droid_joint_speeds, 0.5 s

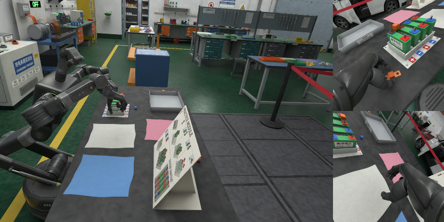R joints 151 67 -104 109 109 -72 9, 500 -260 964, 0 0 -100, 82 57 0, 49, tips 14 15 124, 24 79 125, 6 79 125, -10 40 66, -22 39 60. L joints 125 97 -92 141 99 -59 36, 378 240 833, -11 -36 -93, -96 29 0, 23, tips 15 -20 125, 15 -74 126, 7 -43 74, -10 -40 66, -22 -39 59. Torso joints 100. Base. Camera 675 -1367 1513, 9 90 -44, 100 -6 8

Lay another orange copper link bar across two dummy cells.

[0.00, 0.00, 0.00, 0.00, 0.00, 0.00, 0.00, 0.49, 0.000, 0.000, 0.000, 0.000, 0.000, 0.000, 0.000, 0.000, 0.000, 0.000, 0.000, 0.000, 0.000, 0.000, 0.000, -0.06, 0.01, -0.05, 0.02, -0.08, 0.07, 0.01, 0.77, 0.000, 0.000, 0.000, 0.000, 0.004, 0.000, 0.000, 0.000, 0.000, 0.000, 0.000, 0.000, 0.000, 0.000, 0.000, 0.000, 0.000, 0.000, 0.000]
